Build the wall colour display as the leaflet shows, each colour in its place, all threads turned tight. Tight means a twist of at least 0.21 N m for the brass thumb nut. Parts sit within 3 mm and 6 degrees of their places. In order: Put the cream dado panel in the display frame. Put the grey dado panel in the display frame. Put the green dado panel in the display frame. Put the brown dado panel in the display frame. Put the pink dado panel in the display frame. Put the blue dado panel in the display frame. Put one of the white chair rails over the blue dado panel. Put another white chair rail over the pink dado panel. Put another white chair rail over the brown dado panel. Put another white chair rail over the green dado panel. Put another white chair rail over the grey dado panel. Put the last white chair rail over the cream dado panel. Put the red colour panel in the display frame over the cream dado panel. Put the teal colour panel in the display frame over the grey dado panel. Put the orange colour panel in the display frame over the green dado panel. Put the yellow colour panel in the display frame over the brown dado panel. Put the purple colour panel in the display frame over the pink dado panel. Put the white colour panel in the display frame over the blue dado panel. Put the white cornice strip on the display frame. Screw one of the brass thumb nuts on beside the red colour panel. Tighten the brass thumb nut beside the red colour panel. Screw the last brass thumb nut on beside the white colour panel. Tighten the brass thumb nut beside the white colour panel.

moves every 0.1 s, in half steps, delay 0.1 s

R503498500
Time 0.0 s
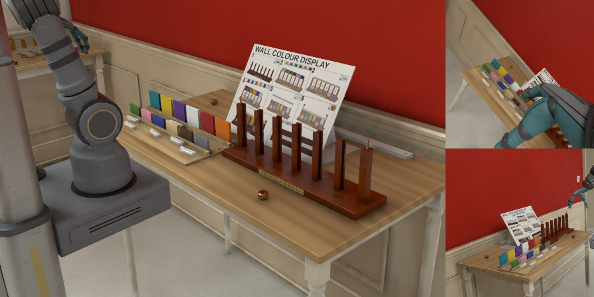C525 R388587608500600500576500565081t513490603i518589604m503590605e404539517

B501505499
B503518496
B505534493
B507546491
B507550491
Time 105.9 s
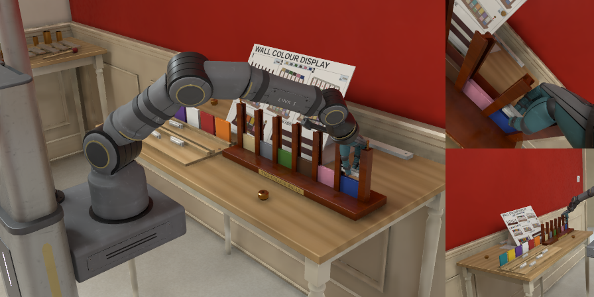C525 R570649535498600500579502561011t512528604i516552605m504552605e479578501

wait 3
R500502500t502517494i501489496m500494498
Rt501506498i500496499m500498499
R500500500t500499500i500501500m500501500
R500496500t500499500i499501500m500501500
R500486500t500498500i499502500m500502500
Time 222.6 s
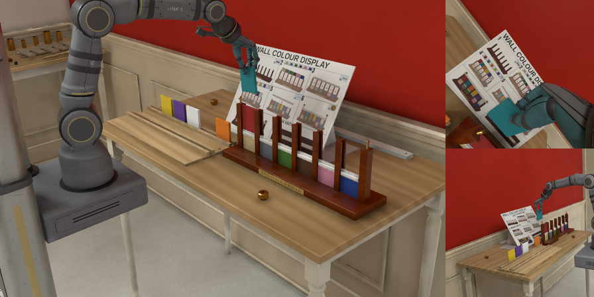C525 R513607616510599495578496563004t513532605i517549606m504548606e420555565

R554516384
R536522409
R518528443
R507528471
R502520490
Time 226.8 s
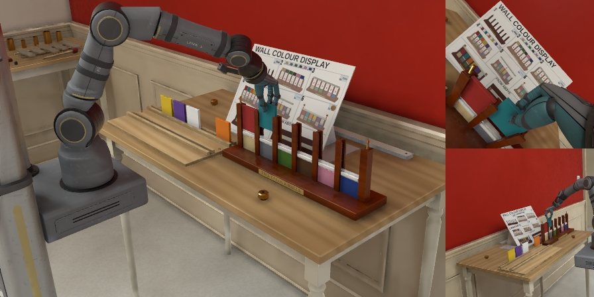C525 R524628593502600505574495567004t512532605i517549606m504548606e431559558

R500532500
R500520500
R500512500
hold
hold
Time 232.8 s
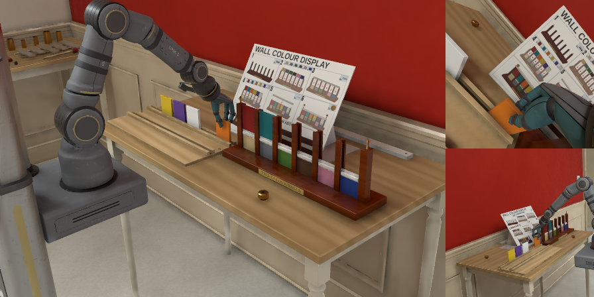C525 R492652633500600500578500563004t512531605i517548606m503547605e426559573

R507418503501500498500
R516388502499500497500
R527368502
R539360498497500497500
R549364491498500495500
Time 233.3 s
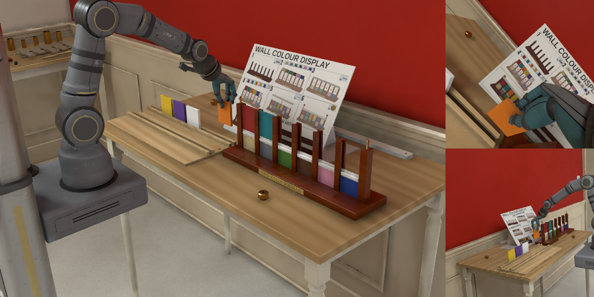C525 R495634634501600500578499562004t512531605i517548606m503547605e421556569

R556386477496500494500
R561412460498500495500
R571442435498500495500
R578464410498500495500
R583482389496500494500
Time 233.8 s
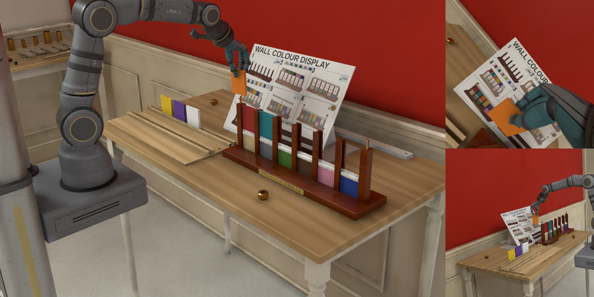C525 R508610626505600497578498563004t512531605i517548606m503547605e422556566

R581492375496500494500
R579498366496500494500
R575502364498500495500
R569504368498500495500
R561504378498500495500
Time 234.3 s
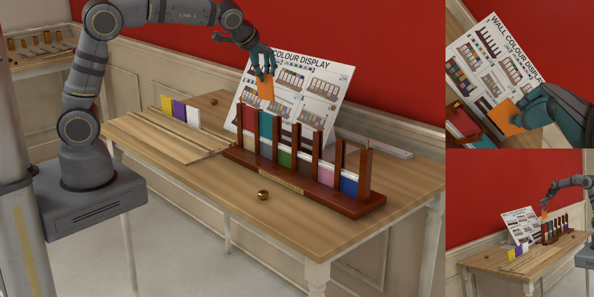C525 R524608601509599495578496563004t512531605i517548606m503547605e427557563

R548506401
R535510428499500497500
R521516459
R511520478
R504516495
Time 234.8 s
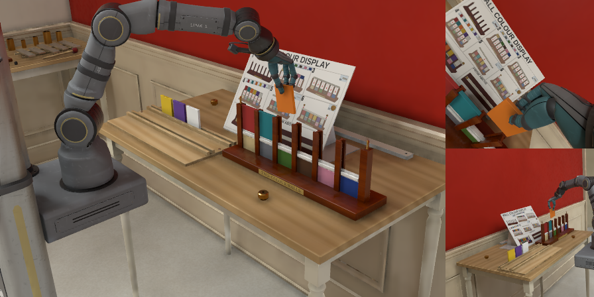C525 R534610581511599494578495563004t512531605i517548606m503547605e433559558

hold
hold
R500500500
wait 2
R500504500499494504500
R501508503499490508500
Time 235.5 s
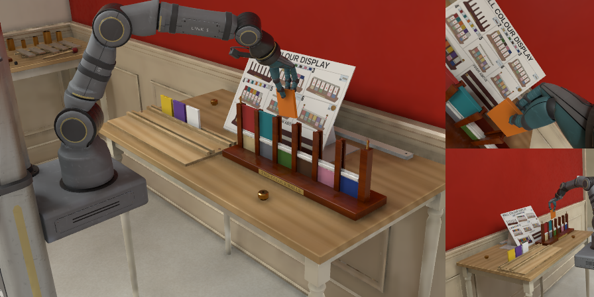C525 R535612580511599494578495563004t512531605i517548606m503547605e433560558

R501512503499490508500
R501512503
R499510502
R497508503
R499506502503500503500
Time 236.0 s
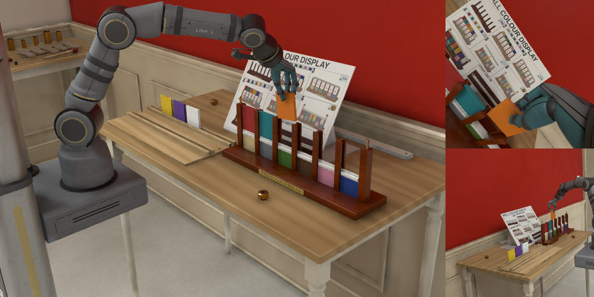C525 R534615580508600494574498567004t512531605i517548606m503547605e436561558

R503506497508500507500
R507506492513500510500
R508508490513500510500
R507506492512500509500
R504504495
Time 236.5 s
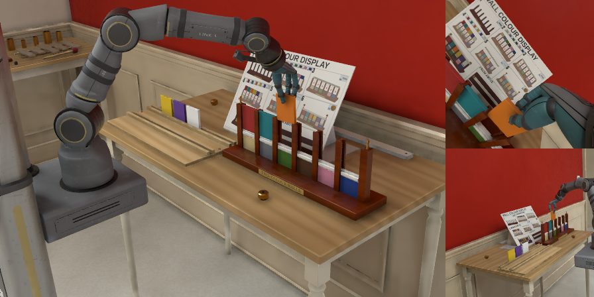C525 R535616579502600501574498567004t512531605i517548606m503547605e439563556

hold
hold
R500500500
R500506500
R500514500
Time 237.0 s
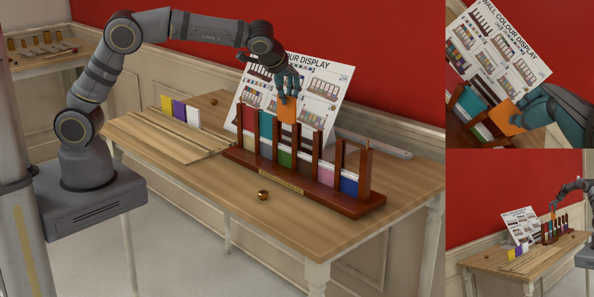C525 R535617579501600503575498567004t512531605i517548606m503547605e440563556

R501530498
R501544498
R501558498502502501500
R500564500
R500558500
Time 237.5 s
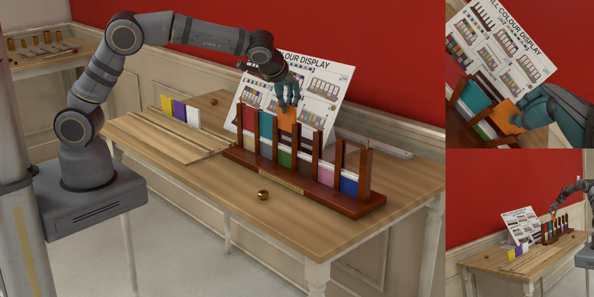C525 R535625579500600503575498566004t512531605i517548606m503547605e441564555

R500546500
R500532500
R500522500
hold
R500504500
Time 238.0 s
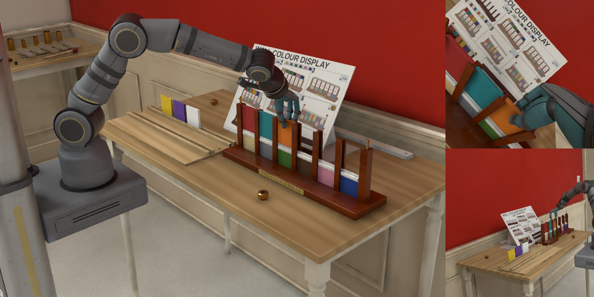C525 R535633579500600503575498566004t512531605i517548606m503547605e442565554

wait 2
Rt500502499i500498499m500498499
Rt500499500i500499500m500499500
Ri500501500m500501500
R500498500t500499500i500502500m500502500
R500486500t500498500i500503500m500503500
R499472502t500497500i500503500m500503500
R491456512t500492500i500507500m500508500
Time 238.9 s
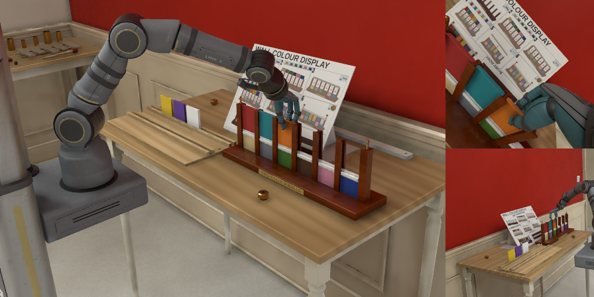C525 R535633579500600503575497566009t512529605i517551606m503550605e442565555

R479450526t500488500i500512500m500513500
R456452556t501486499i500513499m500515500
R435462584m500509500
R414474608
R402486623497502501500
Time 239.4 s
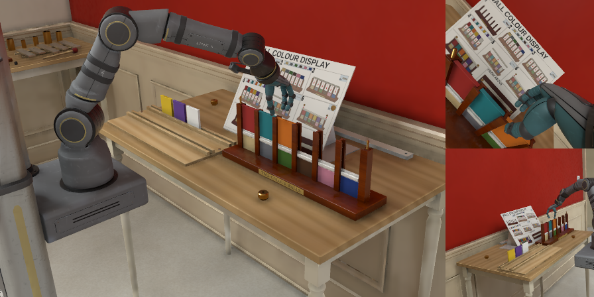C525 R529624587501600503575497566036t513515605i517564605m503565605e435561558

R397496631t500499500
R393504634497502501500
R394508632
R394512632500502500500
R394514632499502502500
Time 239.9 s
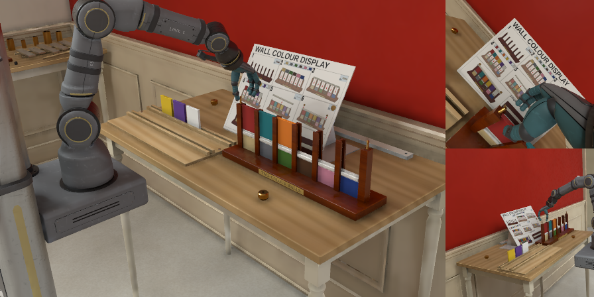C525 R507623615501600502576498565040t513513604i517565605m503565605e420555563

R394516632499502502500
R394516632499502502500
R394518632500502500500
R397520631500504500500
R397524631
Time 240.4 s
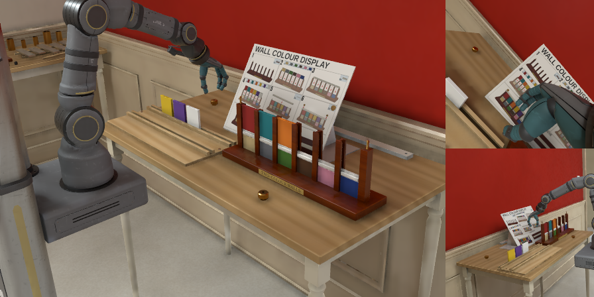C525 R483627643500600501577499564040t513513604i517565605m503565605e416555568

R397528631
R395530630500502500500e520528575
R396534629
R399536626500502500500
R410540613500502500500
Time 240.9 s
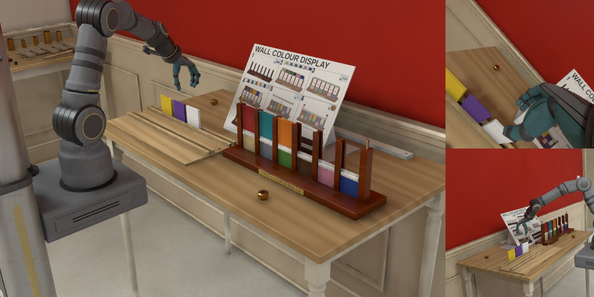C525 R458634675500600500578500562040t513513604i517565605m503565605e420562587

R424542595
R449540564
R470534538
R487520516
hold
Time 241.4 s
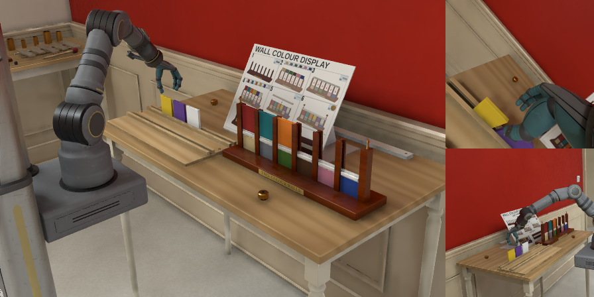C525 R445642692500600499579500562040t513513604i517565605m503565605e419570600

hold
hold
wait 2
R503498497
hold
hold
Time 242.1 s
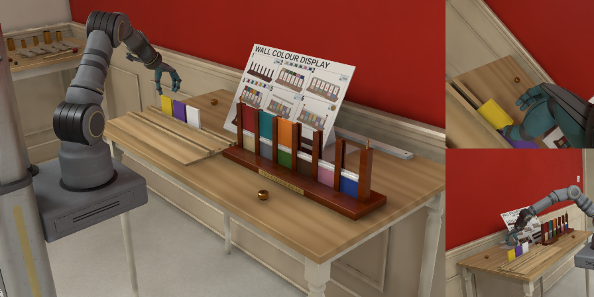C525 R444643692500600500579500562040t513513604i517565605m503565605e419570600

hold
R499502502t500503500i500498500m501497500
R497506507t500509500i500492500m501491500
R494518515t500504500i500496500m500497500
R491528518t500505499i500497500m500499499
R492538516t500501500i500499500m500498500
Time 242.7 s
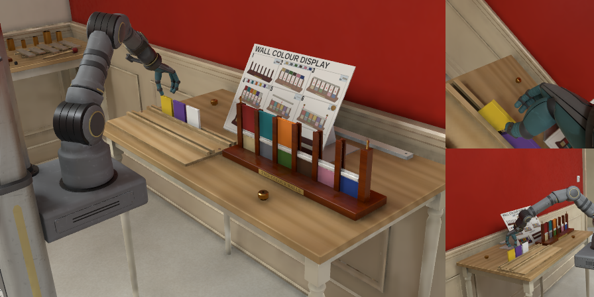C525 R444644694500600500578500562029t513518604i517560605m503560605e419571601

R495542513t500503500i500496500m500495500
R498536506t500503500m500496500
R501524503t500504500i500496500m500496500
R501512498t500504500i500497500
Rt499500500i501500500m500499500
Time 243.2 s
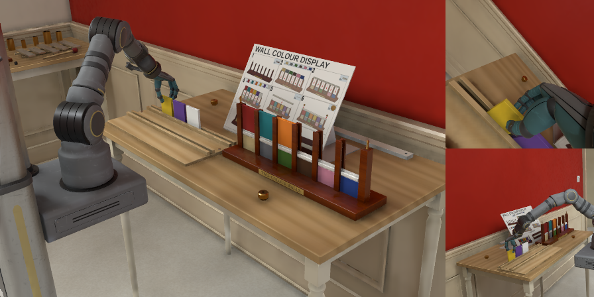C525 R443652696500600500578500562021t513522604i517556605m503556605e418575605

R501500498t500504499i500497499m500498499
Rt500499500i500501500m500499500
Rt500503500i500498500m500499500
Rt500503500i501497500m500497500
Rt499503501i501497500m500497500
Rt499503501i501497500
Rt500503500i500497500m500497500
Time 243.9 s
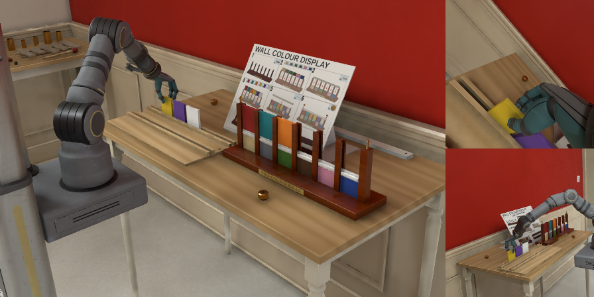C525 R442652696500600500579500562013t513526604i518552605m504552605e418575605

Rt501505500m500497500
Rt501506500i499497500m500497500
Rt501505500i500497500m500496500
Rt501507499i500497500m500496499
Rt501509498m500496499
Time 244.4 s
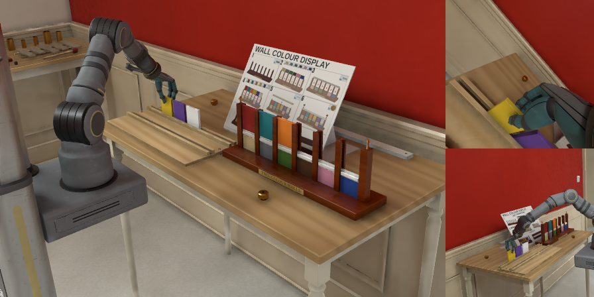C525 R442652696500600500578500562005t513531605i518549605m503548606e418575605

Rt500509497m500496498
hold
Rt499508498i499497500
Rt499509497
hold
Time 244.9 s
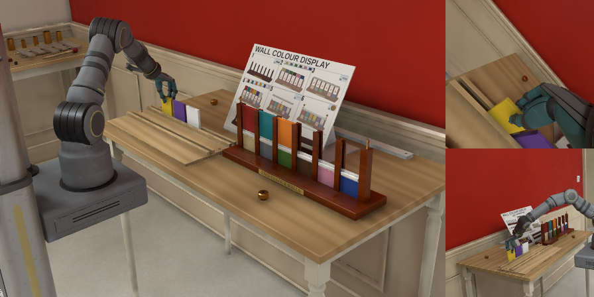C525 R442652696500600500578500562004t512532605i518549606m503548606e418575605

R503498499
R503488499
R501478498
R500470494
R498466484
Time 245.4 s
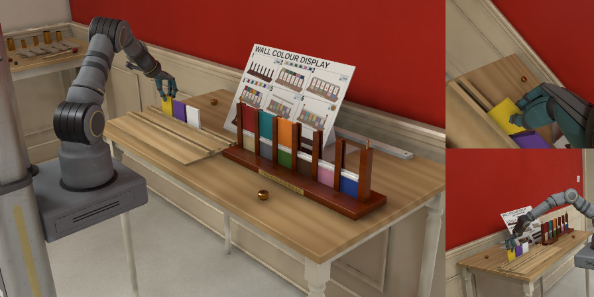C525 R442650696500600500579500562004t512533605i518549606m503549606e418574604

R500456461
R504444435
R522428406
R544418388498500499500
R571416380
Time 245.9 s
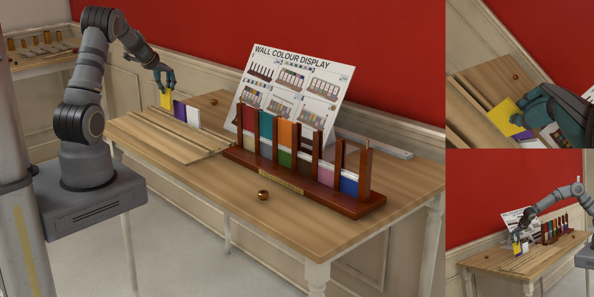C525 R445637681501600500578499562004t512533605i518550606m503549606e417562590

R590420381496500499500
R606428385496500499500
R617434389497500497500
R625440395497500497500
R629446396497500497500
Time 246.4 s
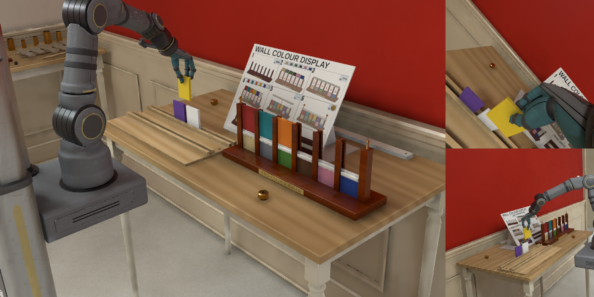C525 R467622657503600499578499562004t512533605i518550606m503549606e413555571

R633452398497500497500
R635458398497500497500
R637462399498500495500
R635466398496500494500
R634470396
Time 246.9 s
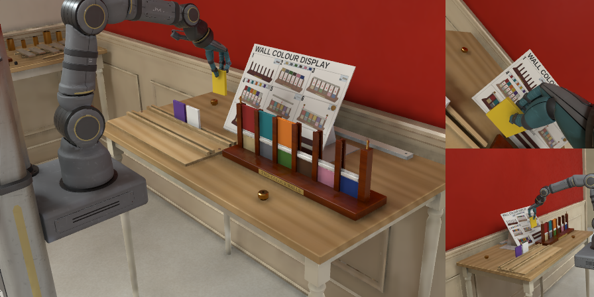C525 R496612635505600497578498562004t512533605i518550606m503549606e416555567

R633474391497498497500
R630478388498498495500
R625480384
R619484379498500495500
R615488371
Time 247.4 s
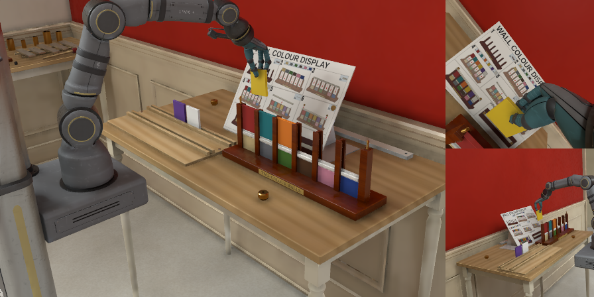C525 R522608613508600495578497563004t512533605i518550606m503549606e426557566

R607494366498500495500
R596498360
R579506355
R562510354499500497500
R539516374
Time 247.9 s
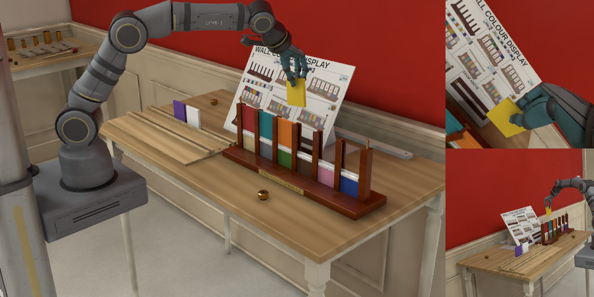C525 R544608579510599494578496563004t512533605i518550606m503549606e443566559

R522520401499500497500
R509524439
R504524469
R500518489
hold
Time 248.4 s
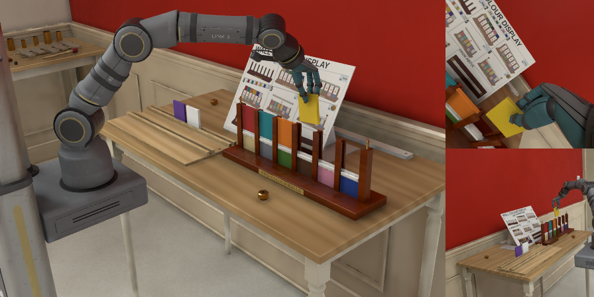C525 R547612566511599494577496563004t512533605i518550606m503549606e446568554

hold
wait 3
R499498502
R499500504
hold
hold
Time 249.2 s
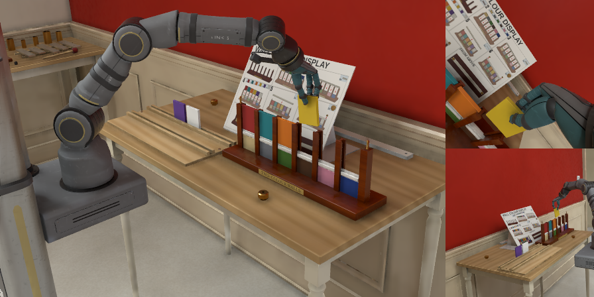C525 R547613566511599494577496563004t512533605i518550606m503549606e445567554

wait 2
R497502497504494500500
R493504495507490498500
R494508493507490498500
R496510499
R497510501
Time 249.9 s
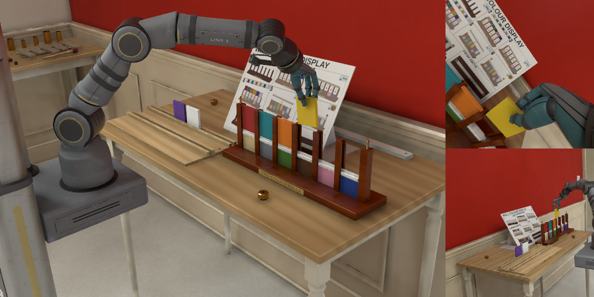C525 R546613565512599497575493566004t512533605i518550606m503549606e445567552

R496506505
R499504502504500501500
R503504497509500506500
R507508492513500510500
R508510490515500512500
